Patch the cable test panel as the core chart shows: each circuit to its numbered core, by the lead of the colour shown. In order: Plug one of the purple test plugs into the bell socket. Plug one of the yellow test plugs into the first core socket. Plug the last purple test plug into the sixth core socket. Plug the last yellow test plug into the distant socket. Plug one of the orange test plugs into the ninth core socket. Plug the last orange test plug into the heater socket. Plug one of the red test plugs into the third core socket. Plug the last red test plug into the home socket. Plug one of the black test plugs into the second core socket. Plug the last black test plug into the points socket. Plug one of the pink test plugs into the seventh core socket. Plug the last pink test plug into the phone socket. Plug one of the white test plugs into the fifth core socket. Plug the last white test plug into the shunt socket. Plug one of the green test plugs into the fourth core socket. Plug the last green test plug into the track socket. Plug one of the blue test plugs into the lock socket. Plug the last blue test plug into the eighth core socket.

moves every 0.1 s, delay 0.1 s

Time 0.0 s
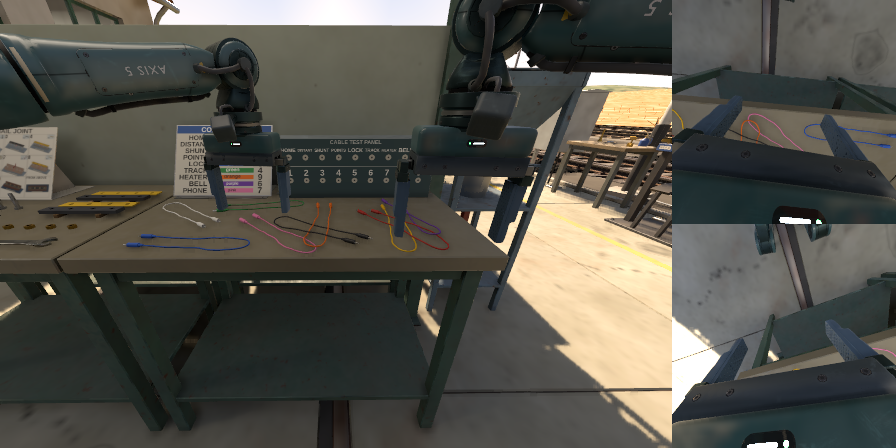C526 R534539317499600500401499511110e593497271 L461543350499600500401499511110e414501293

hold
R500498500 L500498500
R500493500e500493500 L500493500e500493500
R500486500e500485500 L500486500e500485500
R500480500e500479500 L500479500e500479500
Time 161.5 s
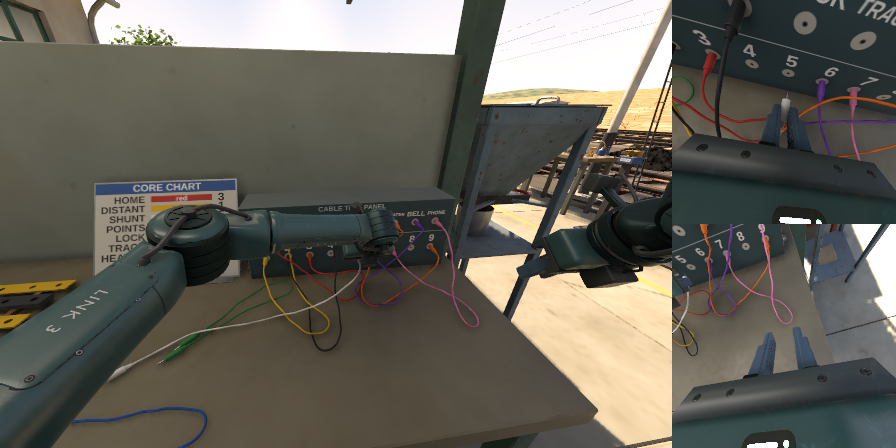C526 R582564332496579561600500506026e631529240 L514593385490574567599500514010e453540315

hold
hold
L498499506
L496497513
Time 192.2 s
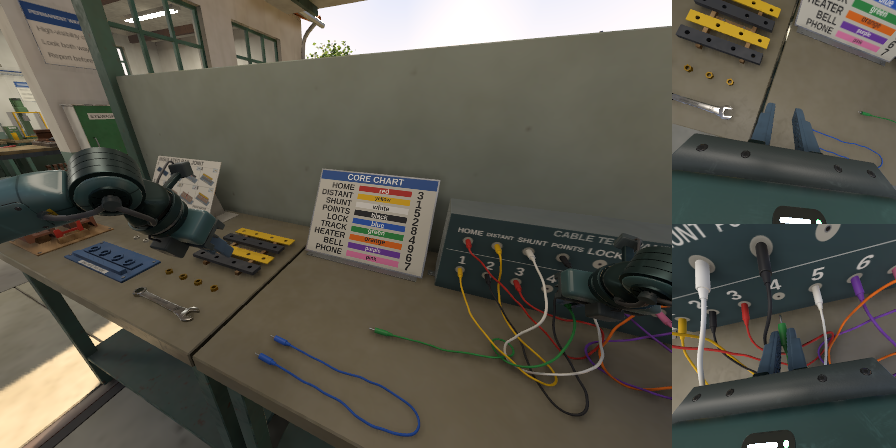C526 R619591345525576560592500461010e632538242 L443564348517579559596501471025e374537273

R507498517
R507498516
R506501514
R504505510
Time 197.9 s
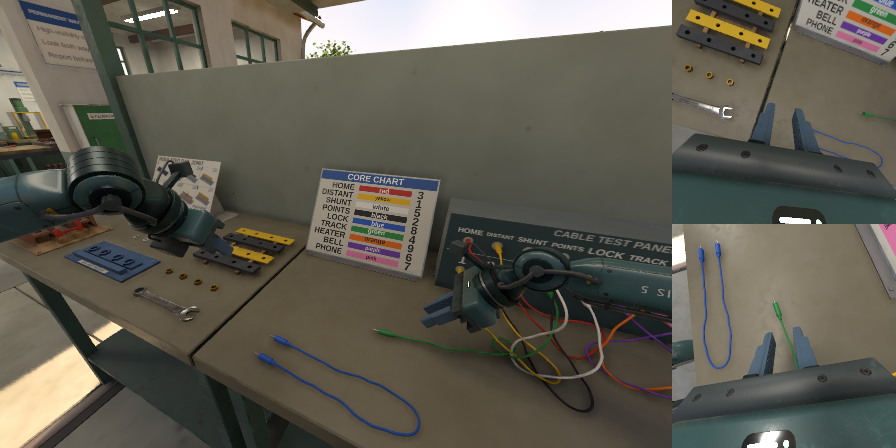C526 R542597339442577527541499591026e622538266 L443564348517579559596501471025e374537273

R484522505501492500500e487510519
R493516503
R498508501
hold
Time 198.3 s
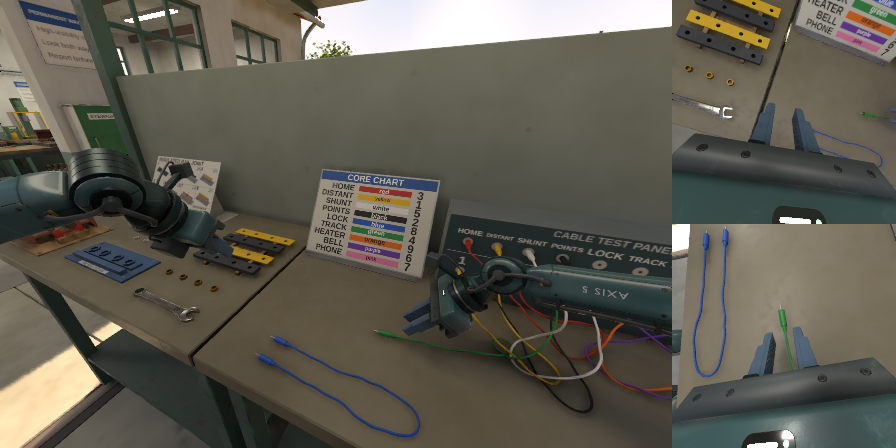C526 R536606342439576522532498595026e617543275 L443564348517579559596501471025e374537273

R500500500
hold
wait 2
R494504502499500500500
R487508504498500500500
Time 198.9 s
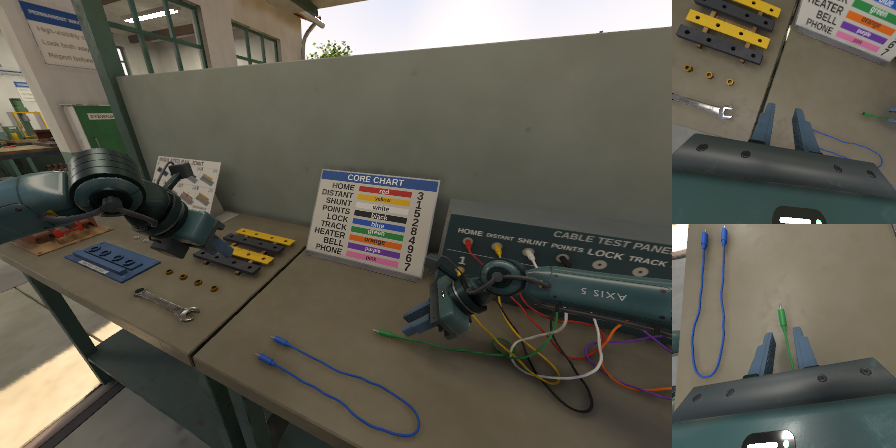C526 R536606342439576522532498595026e617543275 L443564348517579559596501471025e374537273

R482511505498500500500
R482512506
R486515505
R490516503
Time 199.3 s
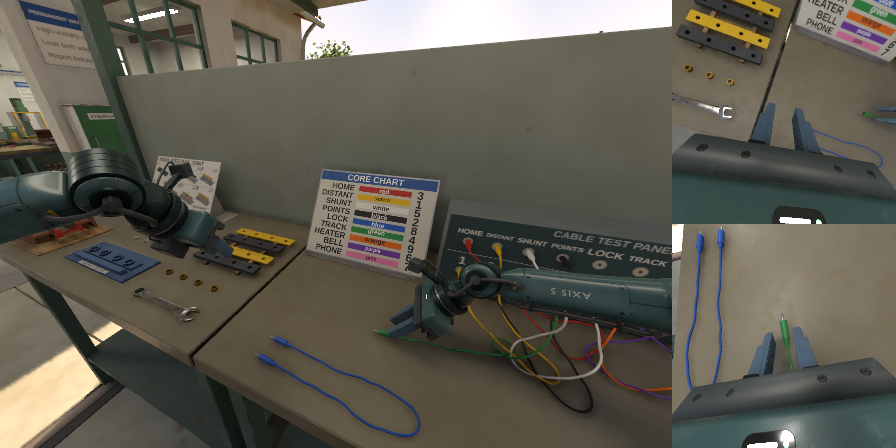C526 R529611344439577520532500595026e612545280 L443564348517579559596501471025e374537273

R494514501
R497511501
hold
hold
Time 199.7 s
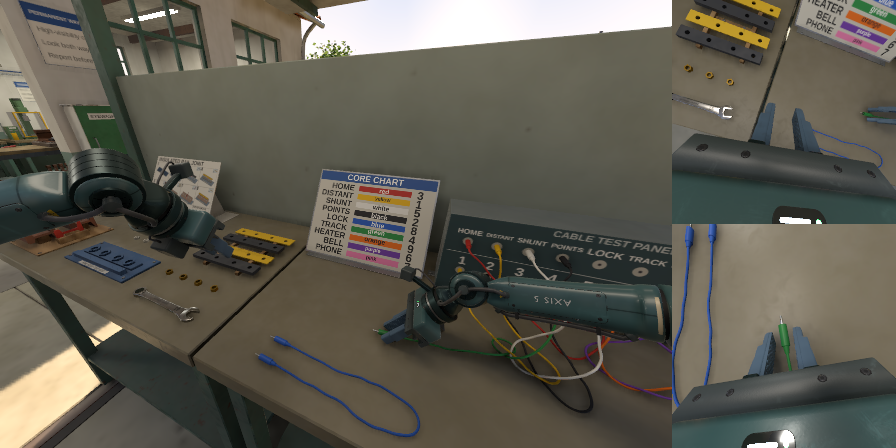C526 R526616345439577521532500595026e609547283 L443564348517579559596501471025e374537273

R500502500500500500474
hold
hold
hold
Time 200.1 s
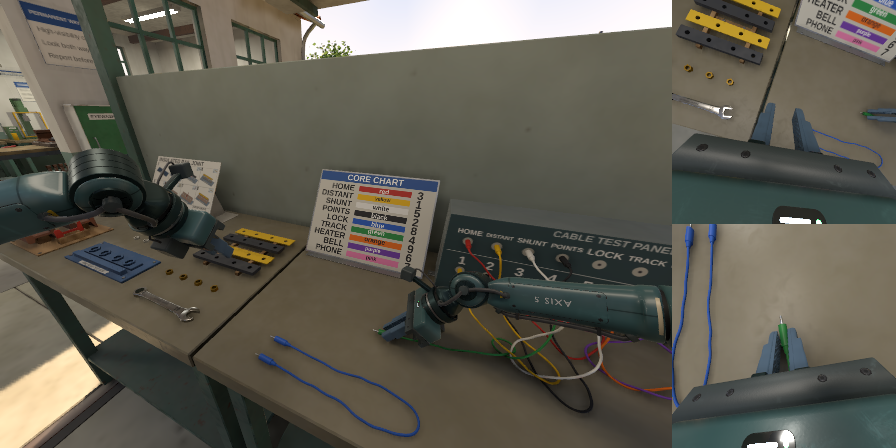C526 R527616345439577521532500595011e609548283 L443564348517579559596501471025e374537273

hold
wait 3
R500492500499501500500
R502480498499502500500
R509465493500507500500e512473486
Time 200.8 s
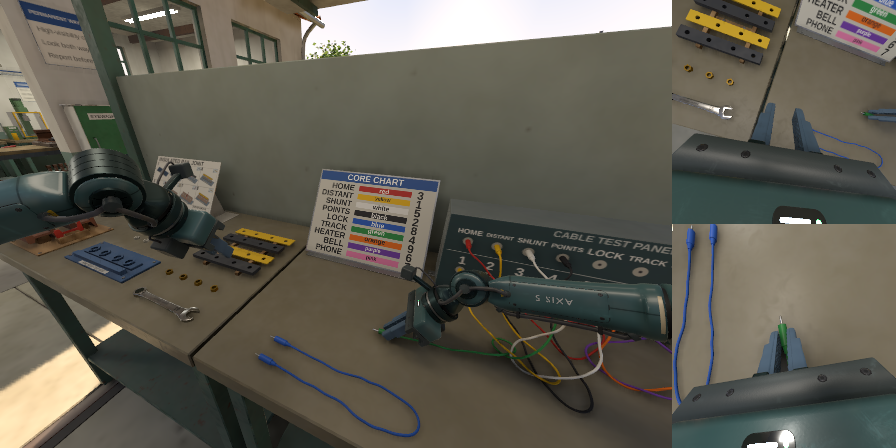C526 R527614344439577521533501594010e609547282 L443564348517579559596501471025e374537273

R519458485500514500500e519461474
R530458478500521500500
R538464473500524500500e529471452
R544471472500526500500e532488445
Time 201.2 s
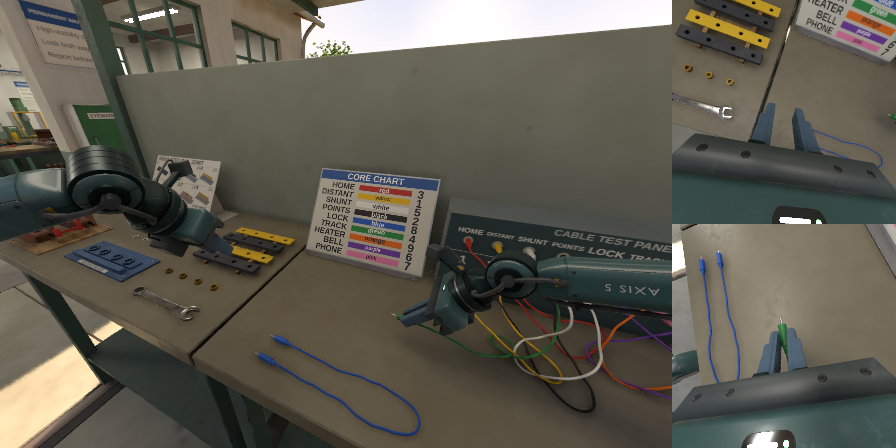C526 R536597337446577534553500585010e617532272 L443564348518579559596501471025e374537273

R549478472500526500500e532510442
R552483473500526500500
R554486474500526500500
R556487475500527500500
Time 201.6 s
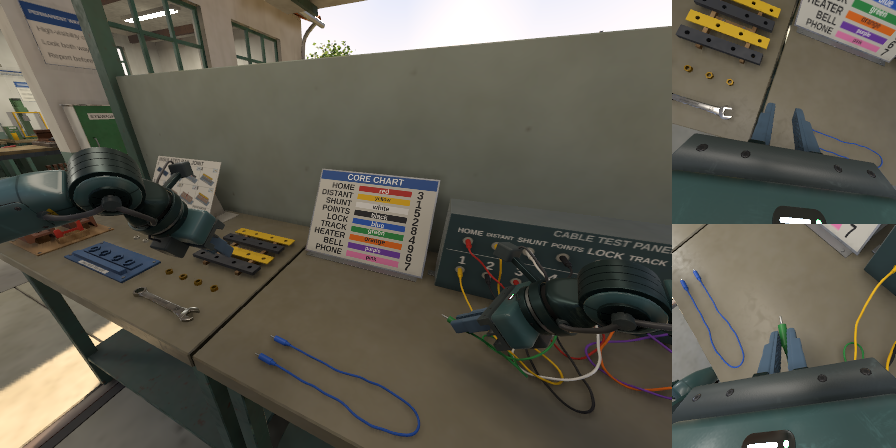C526 R557588326461576552580500560010e630534248 L443564348518579559596501471025e374537273

R557488476500526499500
R558489478499526499500
R561490480499527499500
R561491483499526499500
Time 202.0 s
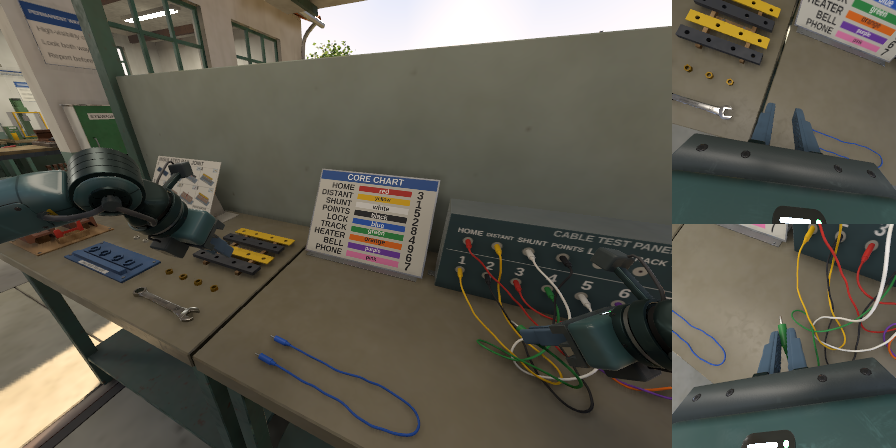C526 R580583316483576563597500526010e634546224 L443564348518579559596501471025e374537273

R562491485500526499500e494527469
R564491487500526499500e494524475
R565492489499526500500e494517484
R564492494499524500500e497507490
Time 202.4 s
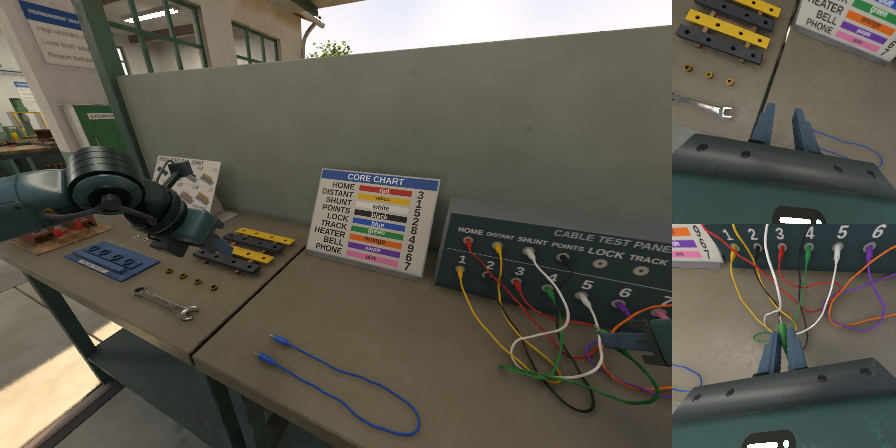C526 R605578310507576565599500489010e633556210 L443564348518579559596501471025e374537273

R563492501500521499500e499501499
R561492511499516499500e503494507
R556491522499510499500
R549494533500505499500
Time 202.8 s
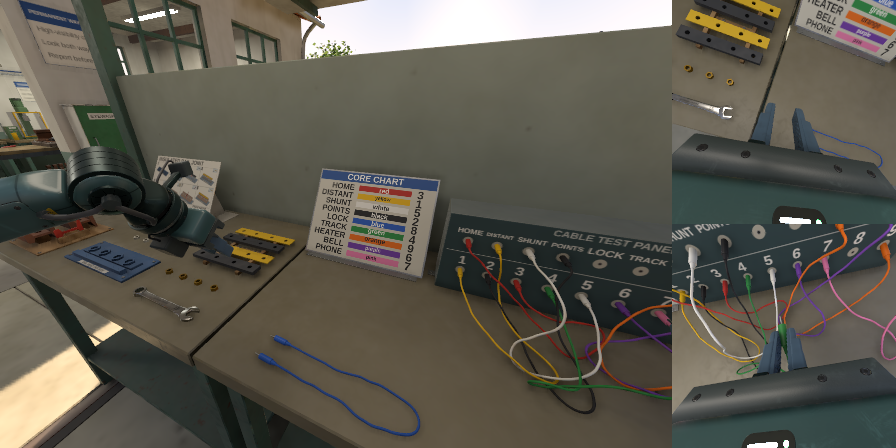C526 R631575313523576560593500463010e632558209 L443564348518579559596501471025e374537273

R542498540
R532503541
R523506538
R514507529
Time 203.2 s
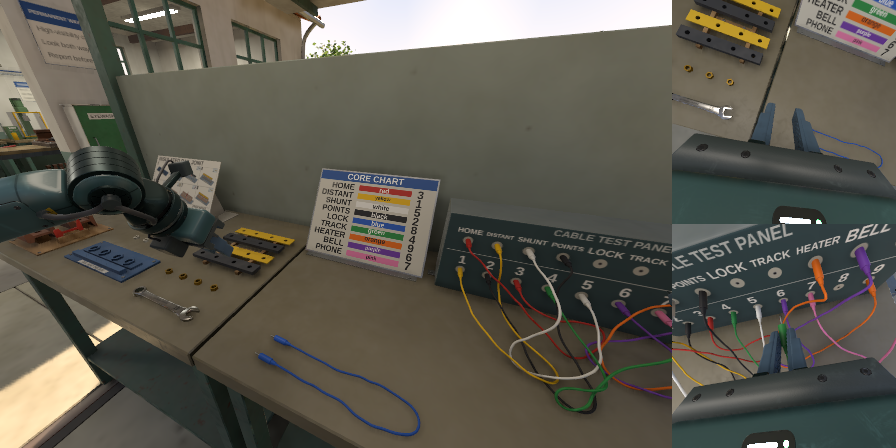C526 R646575328525576560592500461010e634548220 L443564348517579559596501471025e374537273

R509505520
R504503510
hold
hold
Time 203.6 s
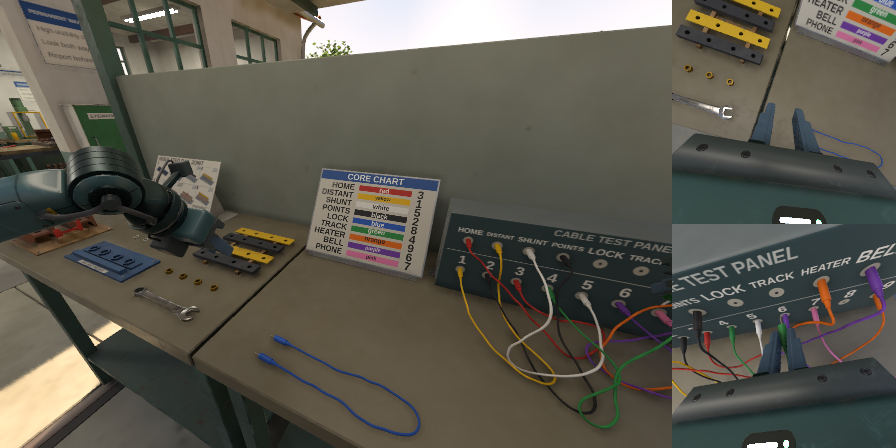C526 R650577336526576560592500461010e634543228 L443564348517579559596501471025e374537273

hold
hold
hold
hold
R503499506
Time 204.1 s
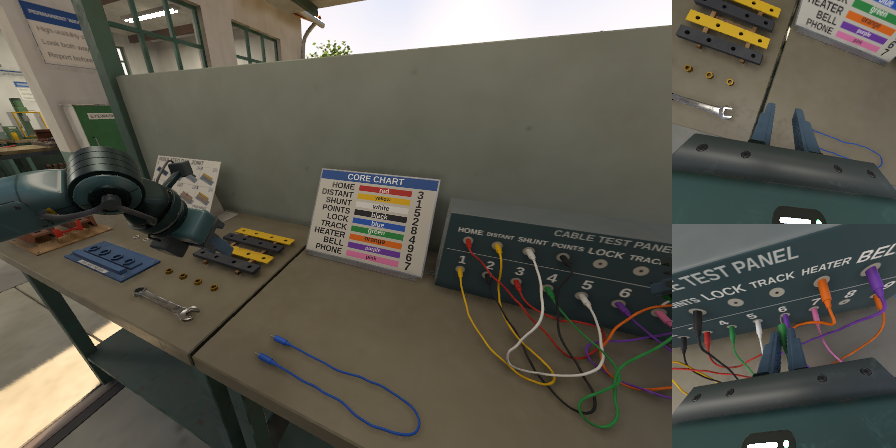C526 R650577336526576560592500461010e634543228 L443564348517579559596501471025e374537273

R506497511
R507497513
R506499512e498490512
R505500510
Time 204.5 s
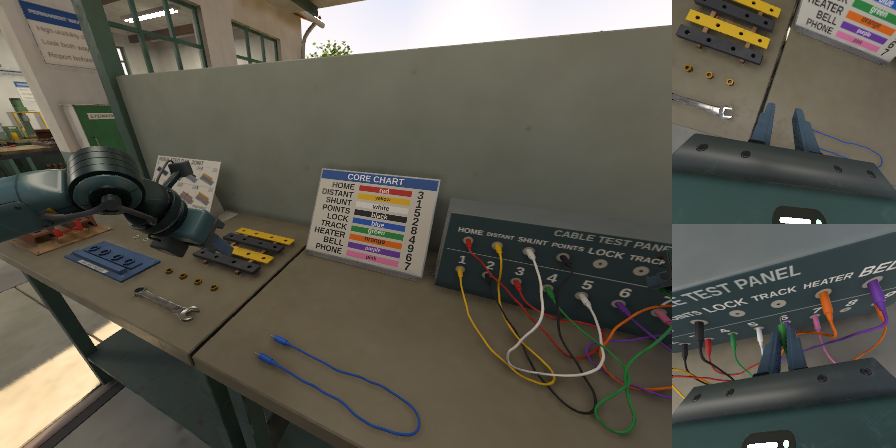C526 R652576340525576560592500461010e634541231 L443564348517579559596501471025e374537273

R504499508
R503500506
R503499505
R502499505
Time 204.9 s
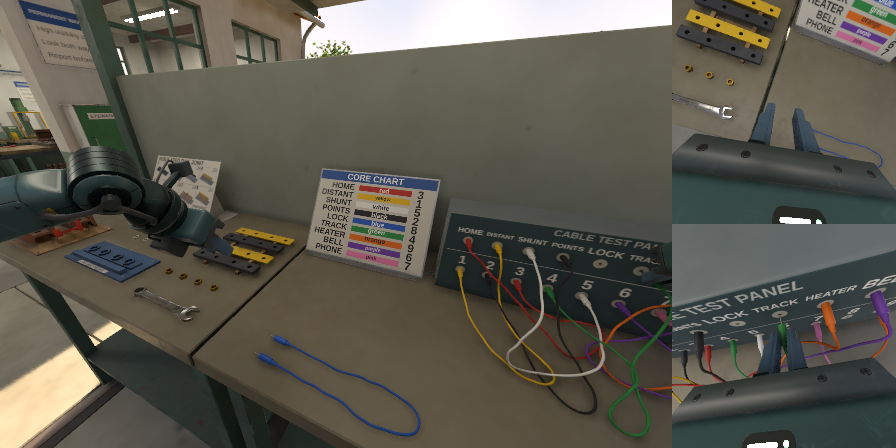C526 R653576343526576560592500461010e633538235 L443564348517579559596501471025e374537273

R501500504
R502500503
hold
hold
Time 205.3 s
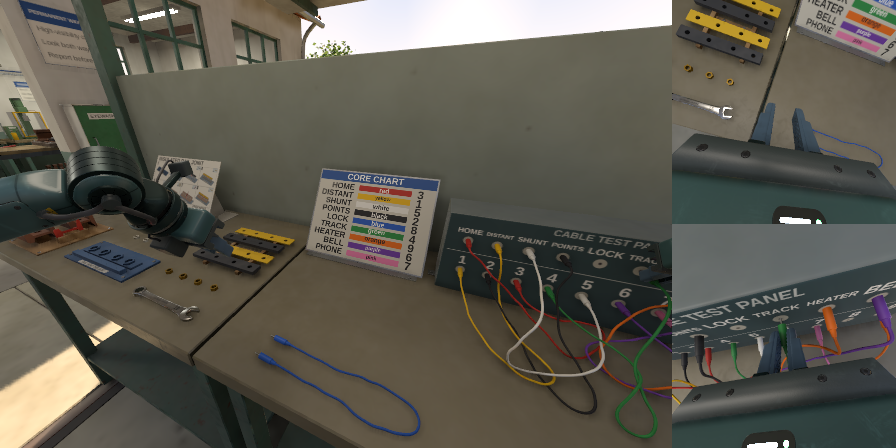C526 R654576344525576560592500461010e633538237 L443564348518579559596501471025e374537273

hold
R502500504
R503500507
R504500508
R504500509
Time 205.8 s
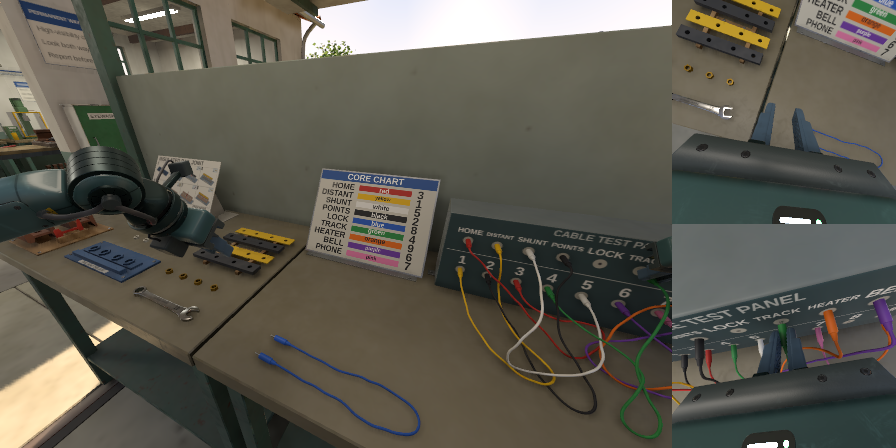C526 R655576346525576560592500461010e633537238 L443564348518579559596501471025e375537273

R505500510
R505500509
R505500509
hold
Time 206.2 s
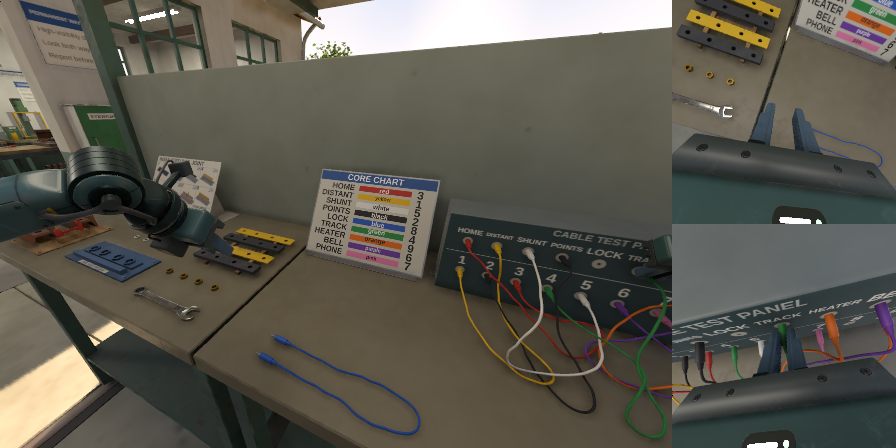C526 R655576347525577559592500461010e633536241 L443564348518579559596501471025e375537273

hold
R504500506
R503500504
R501500502
R500500500502500499516
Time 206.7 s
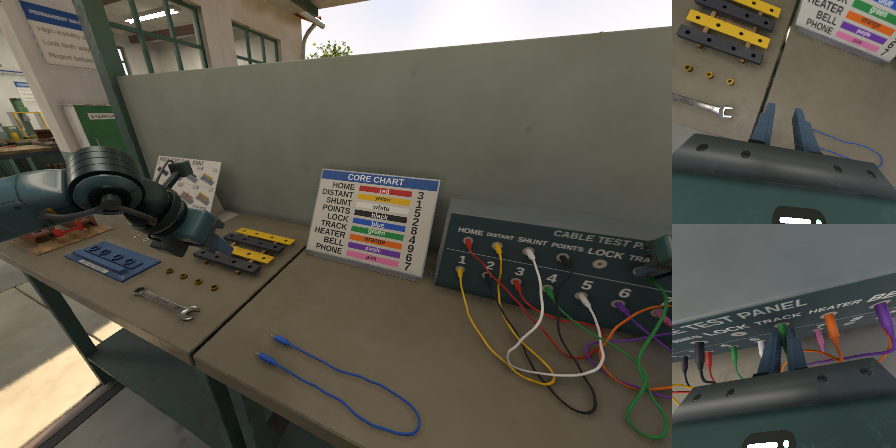C526 R655576347525577559592500461010e632537240 L443564348518579559596501471025e375537273

hold
hold
R500501499500500500500
R500499498
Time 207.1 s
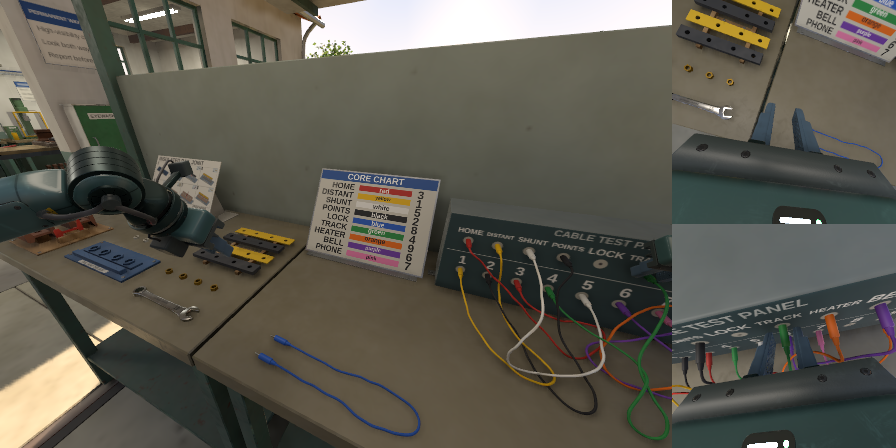C526 R655575347526576560592500461026e633537239 L443564348517579559596501471025e374537273

R496491489
R488482479500499500500
R474478472500497500500
R461479472500493500500
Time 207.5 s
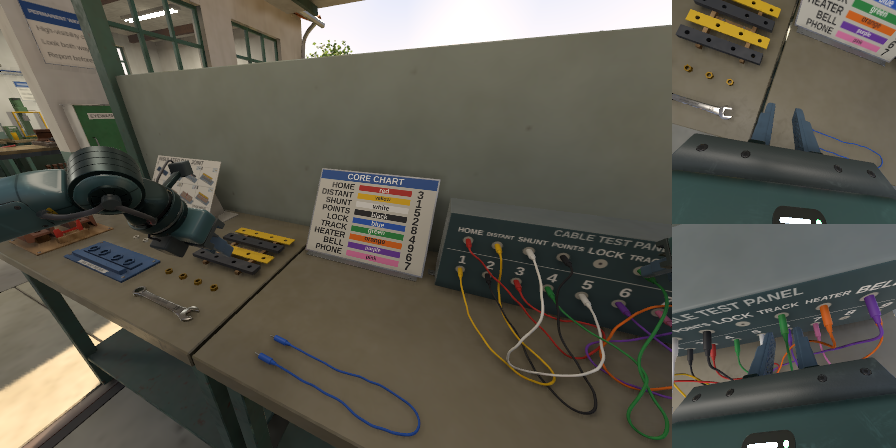C526 R651571341525576560592500462026e633538234 L443564348517579559596501471025e374537273

R449490481499489500500
R440500490499486500500
R436508497499484500500
R435512500500483500500
